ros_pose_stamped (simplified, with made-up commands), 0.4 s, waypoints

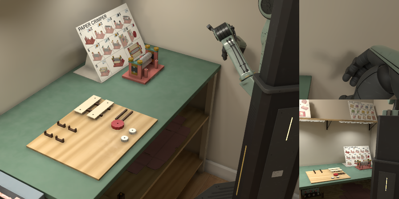R 438 1 143, 34 0 -94, 34 -93 12, 30, tips 19 32 149, 31 80 150, 9 81 150, -13 48 79. Base. Camera -1290 799 1099, 81 -19 -55, -21 -98 3
pose: {position: {x: 0.4381, y: 0.0010, z: 0.1430}, orientation: {x: 0.968, y: 0.182, z: 0.169, w: 0.030}}
gripper: {position: 0.0298}
thumb: {thumb_x: 0.0187, thumb_y: 0.0316, thumb_z: 0.1486}
index: {index_x: 0.0309, index_y: 0.0801, index_z: 0.1502}
middle: {middle_x: 0.0086, middle_y: 0.0809, middle_z: 0.1495}
ring: {ring_x: -0.0134, ring_y: 0.0483, ring_z: 0.0793}
base: {forward: 0.0000, left: 0.0000, turn_left: 0.000}

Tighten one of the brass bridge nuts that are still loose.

pose: {position: {x: 0.4374, y: 0.0013, z: 0.1434}, orientation: {x: 0.967, y: 0.185, z: 0.170, w: 0.030}}
thumb: {thumb_x: 0.0184, thumb_y: 0.0315, thumb_z: 0.1486}
index: {index_x: 0.0309, index_y: 0.0806, index_z: 0.1503}
middle: {middle_x: 0.0085, middle_y: 0.0811, middle_z: 0.1499}
ring: {ring_x: -0.0134, ring_y: 0.0484, ring_z: 0.0789}
base: {forward: 0.0100, left: 0.0010, turn_left: 0.201}
